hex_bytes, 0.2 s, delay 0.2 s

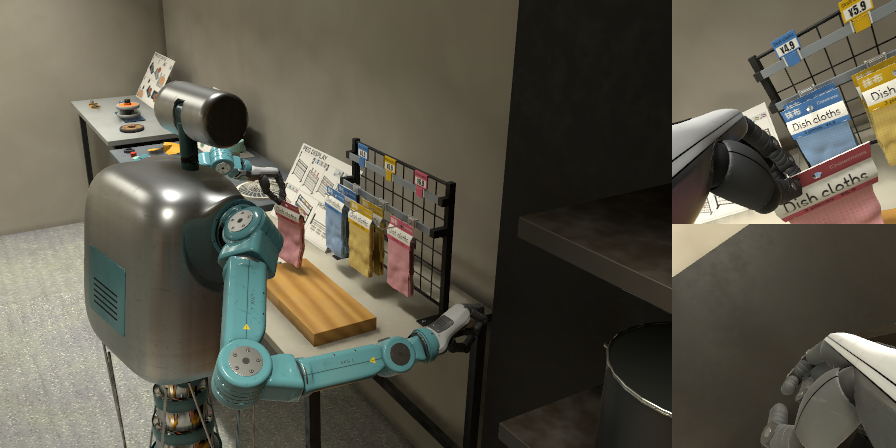R 282 742 1265, 71 57 41, 50 -82 28, 6, tips 18 32 107, 18 62 108, 6 43 74. L -170 738 2047, 40 92 2, -64 29 -71, 0, tips 15 -40 124, 22 -52 125, 4 -55 125. Base. Camera 1005, 0 37 93, 100 0 0

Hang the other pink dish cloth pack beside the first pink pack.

800800800800800800F13800800800800800800800800800A5A81188175781487BFFF800800800800800800800800800800800800
